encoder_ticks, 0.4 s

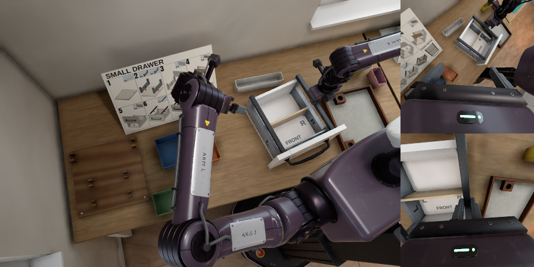R joints 109 51 -124 127 -70 -3 -12, 362 -213 144, 1 -5 -100, -8 -100 5, 15. L joints -18 124 37 111 -55 58 -88, 432 190 437, -1 -54 -84, -89 -38 26, 110. Torso joints 787. Base. Camera 137 452 1261, 28 -17 -94, -50 -86 1
3293,2624,636,3498,1246,2015,1906,15,1846,3464,2472,3316,1426,2705,1047,110,787,0,0,2048

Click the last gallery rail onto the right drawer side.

3289,2626,634,3496,1249,2012,1903,0,1846,3464,2472,3316,1426,2705,1047,110,787,0,0,2048
